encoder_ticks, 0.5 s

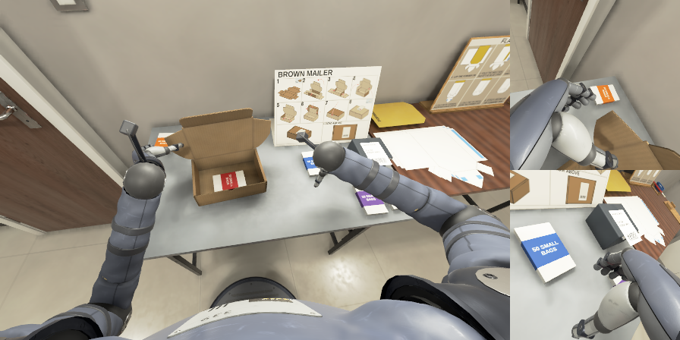R joints 34 48 -51 119 20 -112 105, 464 -295 84, 0 0 -100, 51 -86 0, 88, tips 16 -5 125, 21 98 125, 4 98 125, -13 99 122, -28 99 105. L joints 10 16 -18 130 -18 -88 121, 543 220 204, 82 -34 -47, -24 -94 25, 88, tips 15 5 124, 21 -99 126, 4 -98 125, -12 -99 122, -28 -97 106. Torso joints 726. Base. Head -6 54. Camera 123 -8 628, 59 -6 -81, -11 -99 0
2434,2592,1467,3404,2278,771,3246,88,16,-5,125,21,98,125,4,98,125,-13,99,122,-28,99,105,2157,2230,1848,3529,1841,1044,3422,88,15,5,124,21,-99,126,4,-98,125,-12,-99,122,-28,-97,106,726,0,0,2048,1979,2662

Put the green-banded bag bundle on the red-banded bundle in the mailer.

2334,2754,1575,3355,2364,860,3316,88,16,-5,125,21,98,125,4,98,125,-13,99,122,-28,99,105,2158,2230,1848,3529,1841,1042,3421,89,15,4,125,20,-98,126,4,-98,125,-12,-99,122,-28,-99,105,726,0,0,2048,1981,2661
